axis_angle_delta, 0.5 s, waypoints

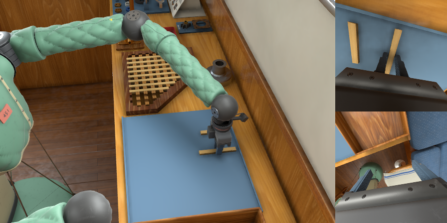R 568 -609 1074, 0 0 -100, 0 -100 0, 110. L 911 -116 867, 0 0 -100, 11 -99 0, 23. Base. Camera 706 -942 1871, 2 71 -70, 100 -2 0

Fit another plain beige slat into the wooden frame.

right position: 0.0 0.0 0.0
left position: 0.0 0.0 -0.1; gripper: 0.0
